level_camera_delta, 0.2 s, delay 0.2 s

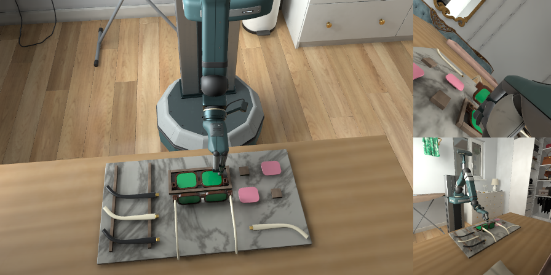R 34 814 467, 0 91 -42, 0 -42 -91, 0, tips 21 44 80, 17 48 124, 6 43 75. Base. Camera 846, 0 81 58, 100 0 0

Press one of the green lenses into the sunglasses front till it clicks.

R480496490500503500500t500500500i500499500m500500500
